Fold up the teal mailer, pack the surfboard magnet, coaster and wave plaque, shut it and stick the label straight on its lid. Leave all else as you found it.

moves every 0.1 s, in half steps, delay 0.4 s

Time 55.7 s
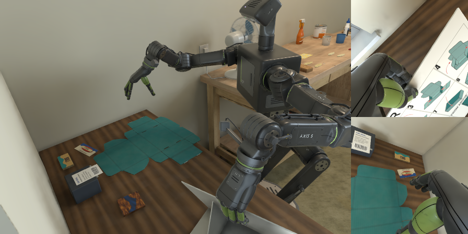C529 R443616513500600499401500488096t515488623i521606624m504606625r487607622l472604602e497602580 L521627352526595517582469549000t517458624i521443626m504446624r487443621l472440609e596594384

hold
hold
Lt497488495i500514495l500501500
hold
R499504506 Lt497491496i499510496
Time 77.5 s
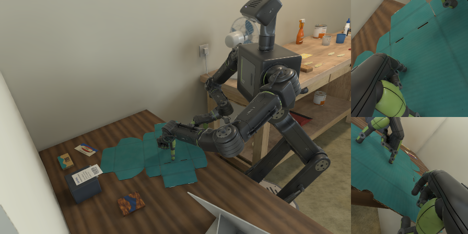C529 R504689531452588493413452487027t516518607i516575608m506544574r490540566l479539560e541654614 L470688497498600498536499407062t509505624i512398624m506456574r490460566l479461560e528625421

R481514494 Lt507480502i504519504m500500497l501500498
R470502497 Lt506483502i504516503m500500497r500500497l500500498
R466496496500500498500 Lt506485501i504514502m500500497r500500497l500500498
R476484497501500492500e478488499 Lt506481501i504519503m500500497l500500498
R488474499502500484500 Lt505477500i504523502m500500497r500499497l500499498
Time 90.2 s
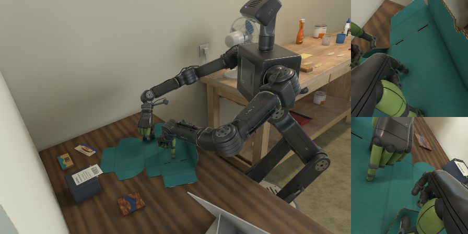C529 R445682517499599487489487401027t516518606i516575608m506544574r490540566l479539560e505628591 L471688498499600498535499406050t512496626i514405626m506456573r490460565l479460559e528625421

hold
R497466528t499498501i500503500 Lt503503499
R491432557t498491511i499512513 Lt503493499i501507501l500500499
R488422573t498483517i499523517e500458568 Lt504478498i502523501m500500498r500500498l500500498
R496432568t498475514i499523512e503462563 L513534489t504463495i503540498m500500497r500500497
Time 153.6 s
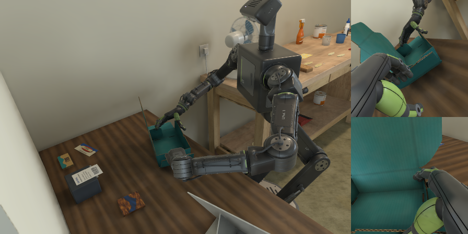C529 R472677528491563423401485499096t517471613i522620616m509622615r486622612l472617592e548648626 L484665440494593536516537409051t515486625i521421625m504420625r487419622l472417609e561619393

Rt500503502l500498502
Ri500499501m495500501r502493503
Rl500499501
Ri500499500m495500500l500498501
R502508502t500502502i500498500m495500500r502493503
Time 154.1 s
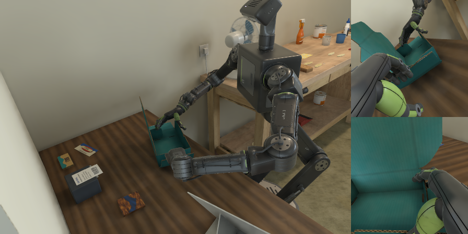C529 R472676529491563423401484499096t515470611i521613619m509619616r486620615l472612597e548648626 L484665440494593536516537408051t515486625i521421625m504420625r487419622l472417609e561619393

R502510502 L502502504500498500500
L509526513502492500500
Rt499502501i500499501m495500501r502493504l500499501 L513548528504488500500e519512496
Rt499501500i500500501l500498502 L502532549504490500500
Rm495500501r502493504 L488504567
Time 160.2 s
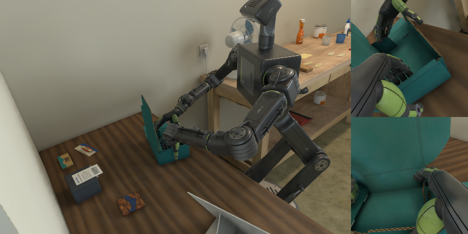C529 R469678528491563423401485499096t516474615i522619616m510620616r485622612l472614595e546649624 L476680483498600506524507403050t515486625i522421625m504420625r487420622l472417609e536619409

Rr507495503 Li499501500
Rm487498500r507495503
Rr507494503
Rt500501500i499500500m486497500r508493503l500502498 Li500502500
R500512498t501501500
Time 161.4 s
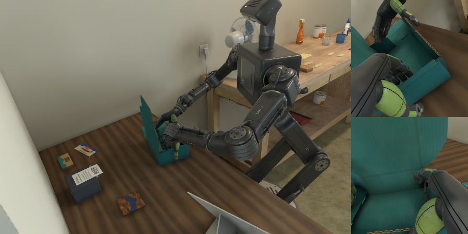C529 R467678528490563423401483499096t515475616i521619616m507618618r485621613l473614595e546649623 L476680483498600506524507403051t515486625i521420626m504420625r487420622l472417609e536619409

Rt500501500r511490504
Rm482500498 Lt500498500i500501501m500502500r500503500l500502500
Rm482500498 L500502500t500488500i500500501m500512500r500512500l500512500
R504512498m482501498r512489504 L502506504498496500500r500512500
Rm481501498 L502510504496494498500t500497499i500503499m500500499r500502500l500503500
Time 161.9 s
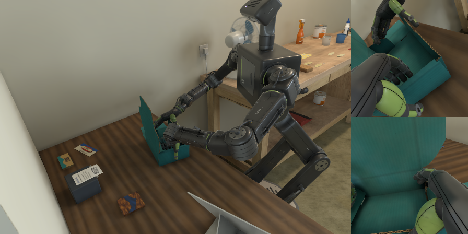C529 R466678527489563423402483499096t515475616i521619616m506618618r486621613l473614595e545649623 L476680483498600506524506403051t515486625i521420625m504420625r487420622l472417609e536619409

Rt499499500r512488504 L500510502496494498500t500500499i500504499m500496499
Rm481501498r513487504 L500510502496494500500t500495498i500509499m500501499r500501500l500501500
Rt500499500 L500508504496492500500t500494499r500505500l500505500e494492503
Rm480501498 L502508504496492500500i500506500
Rr514486504 L502510504496494500500r500502499
R504512496m479502497 L502510504496494498500t500498500i500502500m500502500r500502499
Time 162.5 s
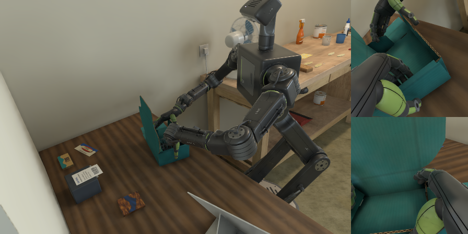C529 R466677527490563423401483499096t515475616i521619616m506618618r486621613l473614595e545649623 L476682484499600504528504404039t515478624i521423625m504423625r487426622l472425609e535619409

L500508504496494498500t500497500i500503500l500501500
Rr514485504 L500506504t501495499i500503500m500503500r500501500
Rm478502497 Lt501492499i500503500l500502500
Rr515484504 Lt501490498i500503500m500503500
Lt501489498i500504500r500501500l501502500
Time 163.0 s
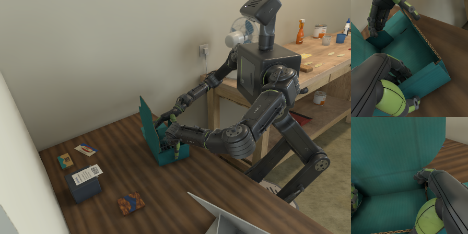C529 R466677527490563423401483499096t515475616i521619616m506618618r486621613l473614595e545649623 L476684485500600501534501406029t515473623i521429625m504429624r487431621l472430609e534618410

Lt501488497i500505499m500504499l501502500
Rr516483504 Lt501487497i500506499r500501500l500502500
Rm478503496 Lt501486496m500504499r500501500l500502500
Rr516483505 Lt502485496i500506499r500502500
Rr516482505 Lm500503500
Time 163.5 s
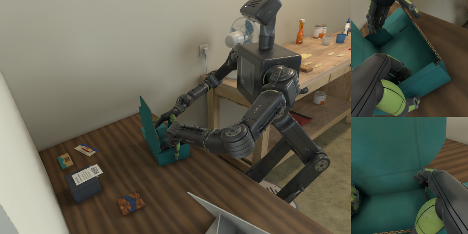C529 R466677527490563423401483499096t515475616i521619616m506618618r486621613l472614595e545649623 L476685485500600500536499407024t515471623i521432625m504432625r487432621l472432609e534618411

Lt501489497i500503499m500502500l500501500
Rr516481505 Lt500494499i500500499m500500501
Lt500497500i500498500m500499501
R504510498 Lt500499500m500498501
R502506498r517480505 Lt500499500i500498501
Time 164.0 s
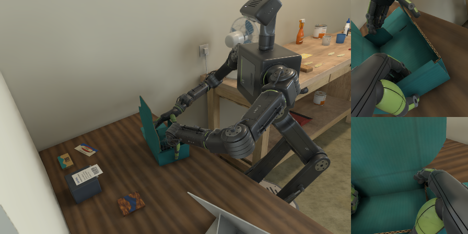C529 R466677527490563423401483499096t515475616i521619616m506619618r486621613l472614595e545649623 L476685485501600499536499407017t516469623i521436625m504436624r487435621l472435609e534618410

R502504498 Lt500499500
R500504496m478504496r517480505 Lt500499500
R500502496r517480505 Lt500499500m500499500
R500502496m478505496r517480505
R500502496r517480505 Lt500499500r500499500
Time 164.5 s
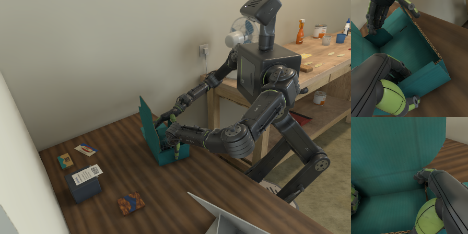C529 R466677527490563423401483499096t515475616i521619616m506618618r486621613l472614595e545649623 L476685485501600500535499407023t515472624i521434625m504434625r487435621l472436609e534618411

R502502496m478506495
Rr517480505 Li500499500
Rm478507494
R504504496r518480505
Rm478508494
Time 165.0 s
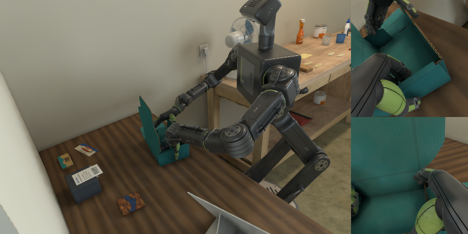C529 R465677527490563423401485500096t515475616i521619616m506617619r487619614l472614595e544649623 L476685486501600500535500406026t515474625i521433625m504432626r487435621l472436609e534618411

hold
Rm477509493
R502502496t500503501i500499500m491504498r508491504l499499501 Lt500499500
R500500496499498492500t500508503i500496502m497499500r503496502
R498498498501498490500t500516506i500492503m498496501r502497502
R496500500501498490500t500519506i500491504m498495501r501493504l500497503
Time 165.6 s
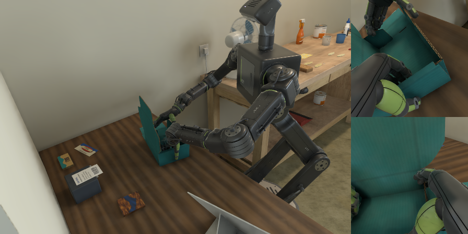C529 R465677527491563423401485500096t515475616i521619616m505617619r487620614l472615594e543648623 L476685486500600500535500406027t515474625i521432625m504432626r487434621l472436609e534618411

R496500500501498490500t500510504i500496502m498497501
R496498500503500490500t500507502i500498501r501493504
Rt501507502i500498501m497498501l500498501
R500502500501500494500r501493503l500498501
R500504500t502503501i500500501m497498501r501492504l500497502
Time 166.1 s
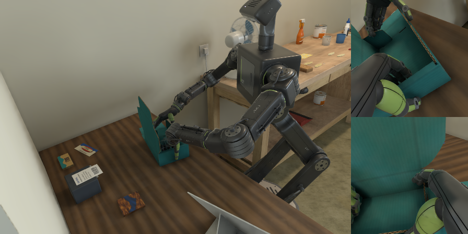C529 R465676526495564424401490498096t514488621i521610620m507613619r486619615l472611597e540646623 L476685486500600500535500406027t515474625i521432625m504432626r487434621l472436609e534618411

Rt502500500i500502500m497499501r501491504
Rt502499499i500503499m496500501
Rt501499499m496500501r501492504l500498501
Rt501498500
Rt501498500i500501500m497501500r502493503l500500501
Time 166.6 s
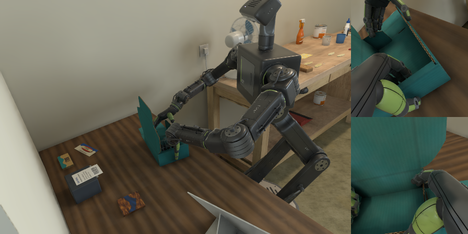C529 R464675526496566425400492498096t514487621i521609621m508612621r486617617l472608600e539645623 L476685486500600500535500406027t515474625i521431625m504432626r487434621l472436609e534618411

R504504498t500496499i500503499m498503499r502497500l500504498
R504504496t501494497i500505497m498506497r502501498l500507495
Rt501493497i500506497m498507497r502501497l500508494
R504502496t503494497i500504498m497507497r502503497
R502500496t499496497m496505497r502501498
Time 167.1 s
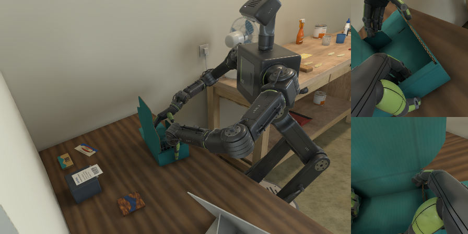C529 R464675526496566425400492498096t514483620i521612620m508611622r486616618l471607600e539645623 L476685486500600500535500406027t515474625i521431625m504432626r487434621l472436609e534618411

Rt499499499m496504498
Rm495503499
Rr502497501
Rm494501499r503496502
Rr503495503
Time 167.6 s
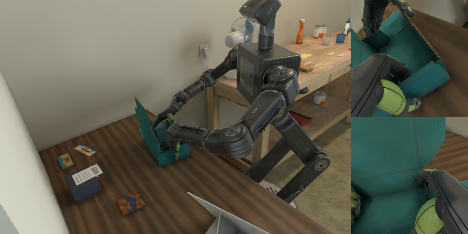C529 R464675526496566425400492498096t515475615i521618617m508619618r486622613l471615594e539646622 L476685486500600500535500406027t515474625i521431625m504432626r487434621l472436609e534618411

Rt488499500m494500500
Rt487499500m494501500
R504502498t487498498r503495502
Rt485493491
Rt487490490
Rt491492491
Rt502497499m494502499
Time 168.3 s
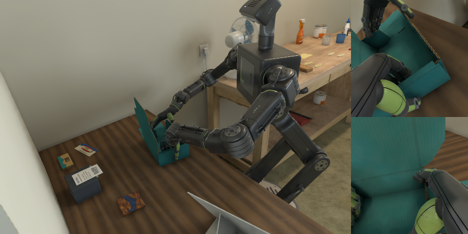C529 R464675526496566425400492498096t505479618i521618617m507619617r486622613l471615594e539646622 L476685486500600500535500406027t515474625i521431625m504432626r487434621l472436609e534618411

Rt506500503
Rt506502504r504495502
Rt503501502
Rt500498499
Rt499497498
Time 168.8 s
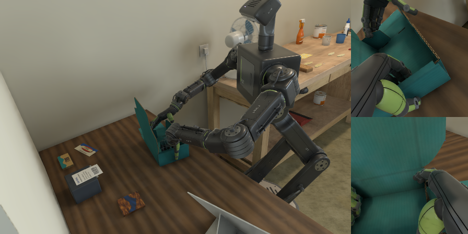C529 R464675525496566425400492498096t492470609i521618617m507619617r486622612l471615594e539646622 L476685486500600500535500406027t515474625i521431625m504432626r487434621l472436609e534618411

Rt499495497
Rt501501501
Rt502505503
Rt503507504
Rt503505503
Rt501506503
Rt499504501
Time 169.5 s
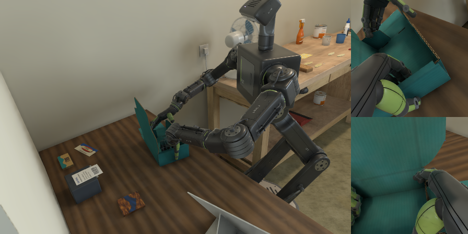C529 R464675525496566425400492498096t497476615i521618617m507620617r486622612l471615594e539646622 L476685486500600500535500406027t515474625i521431625m504432626r487434621l472436609e534618411

hold
R502502500
hold
Rt493495496
Rt489496495
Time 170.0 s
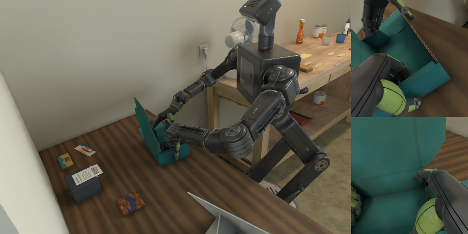C529 R464675525496566425400492498096t499483619i521618617m507620617r486622612l471615594e539646622 L476685486500600500535500406027t515474625i521431625m504432626r487434621l472436609e534618411

Rt488498495
Rt497498498
Rt501500500
Rt505500502
Rt505505504
Rt504506504
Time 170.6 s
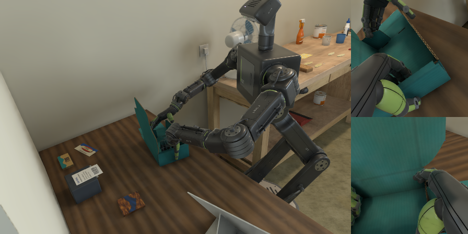C529 R464675526496566425400492498096t489480614i521618617m507620617r486622612l471615594e538646622 L476685486500600500535500406027t515474625i521431625m504432626r487434621l472436609e534618411

Rt502513505
Rt500518506
Rt499520505
Rt498513503
Rt500508502m494502499r505494502
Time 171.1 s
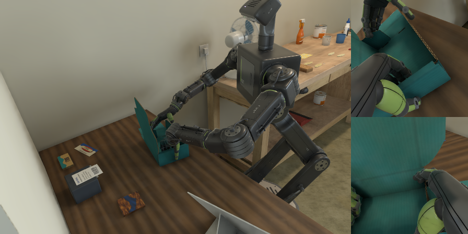C529 R464675526496566425400492498096t493483617i521618617m507620617r486622612l471615594e539646622 L476685486500600500535500406027t515474625i521431625m504432626r487434621l472436609e534618411

Rt501505501m494503499
hold
hold
hold
R498500502498500502500t501504501m495502499r503495502
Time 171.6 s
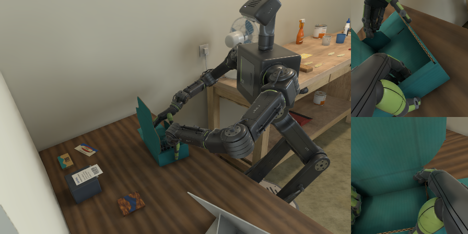C529 R464675525497566425400493498096t492495621i521618617m506620617r486622612l471615594e538645622 L476685486500600500535500406027t515474625i521431625m504432626r487434621l472436609e534618411

R496500502t500502501m498501500r502498501
R496500502498500502500t499500500i500499501m500501500r500501500l500499501
R496500500498502504500t499501500i500497502m500501500l500497502
R494500499498502504500t500502500m499500500r500499500
R494500501498500504500l500499501
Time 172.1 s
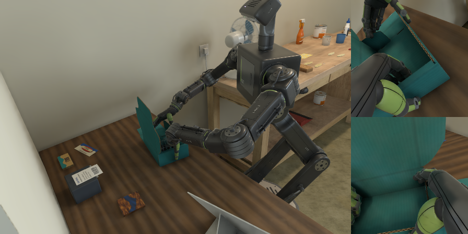C529 R464675526496565424400492498096t493495620i521618617m506620617r486622612l471615594e539646622 L476685486500600500535500406027t515474625i521431625m504432626r487434621l472436609e534618411

hold
Rt499506501l500500501
Rt499507502m498499500r501498501
Rt498508502
Rt520487498i500502499m496496502r502493505l500502498
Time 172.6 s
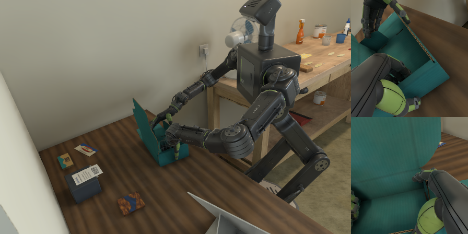C529 R462675526494564423401489498096t493491619i521615619m507621617r485623611l471613596e539646622 L476685486500600500535500406027t515474625i521431625m504432626r487434621l472436609e534618411

R502500498t524485497m496495502r503492506
Rt525484495m496495502
R506502497t511493497m495497501r503493504
Rt501499500
Rt497502501m494500500r503494503
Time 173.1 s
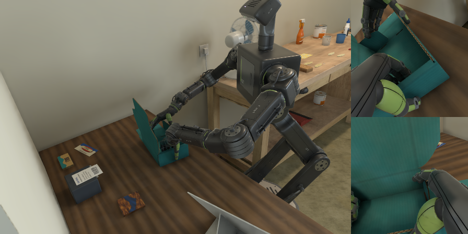C529 R462675526494564423401489498096t503486620i521616619m507618618r486622612l471613596e539646622 L476685486500600500535500406027t515474625i521431625m504432626r487434621l472436609e534618411

R504502498t496502501m494501500
Rt498501500m493502499
Rm493503499
Rr504494502
R502500496m493503499
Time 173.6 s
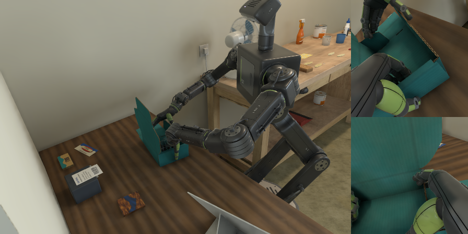C529 R462676526493564423401488498096t517477617i521617618m506614620r486618616l471614595e539647622 L476685486500600500535500406027t515474625i521431625m504432626r487434621l472436609e534618411

R501500494498502498500m493503498
R499498494498504498500m492504498r505494502
R498498496500504498500
Rm492505498r506495501
R500500496
hold
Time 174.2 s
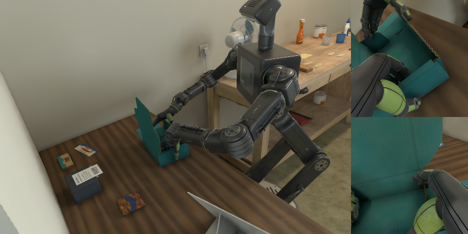C529 R462675525493564423401487499096t515477617i521617618m505615620r486618616l471614595e540647621 L476685486500600500535500406027t515474625i521431625m504432626r487434621l472436609e534618411

Rm491505498r507494502
L502498498500498500500t500495499i500503500m500501500
Rt502500500m491505497 L502500496500494500500t501484496i500508498m501504499r500501500
R500500496r508493503 L503502494500490500500t503473490i499515496m501508497r501503499
L503504494500490500500t504466485i499519494m501510496r501504499
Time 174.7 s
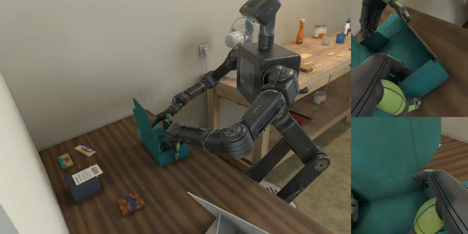C529 R462675525491564424401487501096t514477617i521617618m505616619r486618615l471614595e540648620 L476685486500600500535500406027t515474625i521431625m504432626r487434621l472436609e534618411

Rm491504498r508492503 L502502496500492500500t504473487m500507497
Rr509491503 L504500496t503479490i500515494m500507498r500502500l500503500
Rr509490503 L505500495500498502500i500516494r500502500
R502498498498500498500m490502499 L505500495502498502500t503479490i499517494m500508498l500503500
Rt501501501r509489504 L505498494504500502500t503478489m500509497r500502500l500502500
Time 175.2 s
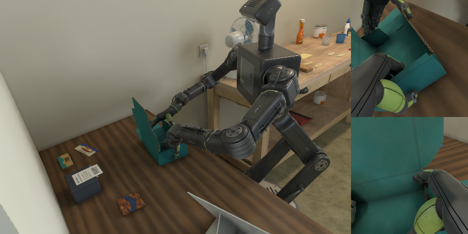C529 R461675525491564424401487501096t515477617i521617618m505618618r486620614l471614595e539648620 L476686484501600500542500409004t515458620i521439624m505439623r488437620l472436609e535618409

L505498494506500503500t503477489i498518494m500509497r500503499l500502500
Rr510489504 L503498494507500505500
Rt500502501m490503498 L503496494507500505500t504475488i500518492m501510496l501503499
Rr510489503 L503496494508500503500
L502496496510500503500
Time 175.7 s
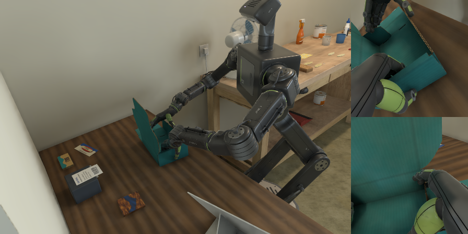C529 R461675524491564423401488501096t516476617i521617618m505617619r486619615l471614595e539648620 L477686483499600502543502410003t515459621i520440624m504440624r488439621l472439610e537619407

Rt499502501r510489503 L502498496509498505500
Rm489504498 L502496496507498505500
Rt499503501r510489503 L502496498506500505500
L502498498504500502500i498518493m500511495
hold
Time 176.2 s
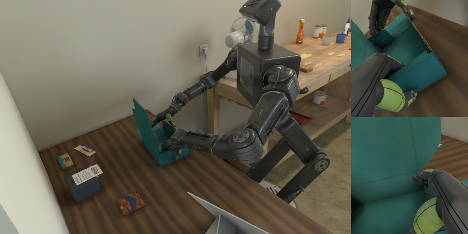C529 R461675524492564423401488501096t516476617i521617618m505616619r487618615l471614595e539648620 L477686483496599510542511410003t515459621i521441624m505440624r488439620l472439609e541621405

Rm489505498r511489503
Rm489505497r511488503 L500496500
L500496500500498504500t503478490i501517493r500502500
Rt499503501m488505497 L502498500492498513500t503481492i501515494m500509496r500501500
L506498503485498524500t502483494i500513495
